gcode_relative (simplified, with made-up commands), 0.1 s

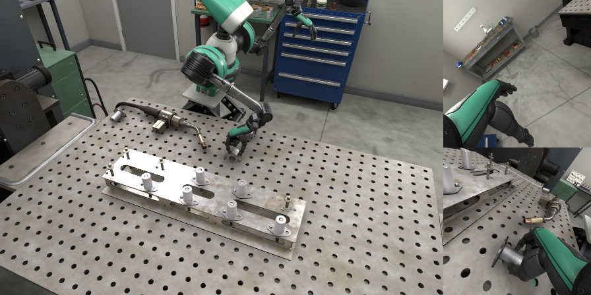R 294 -416 30, 3 -24 -97, -100 -8 -1, 18, tips 15 24 124, 15 70 125, 7 44 74, -10 40 66, -21 39 59. L 368 468 230, 0 0 -100, -100 0 0, 96, tips 15 12 123, 21 -106 124, 4 -106 125, -13 -107 122, -28 -104 102. Base. Camera 644 -1380 916, -30 70 -64, 92 39 0

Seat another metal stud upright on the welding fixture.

T1 G91 G1 X-0.2 Y0.5 Z0.3 A0.0 B0.0 C0.0 S13.6
T1 M100 (thumb) 0.1 1.8 -0.5
T1 M100 (index) 0.0 -2.4 -0.7
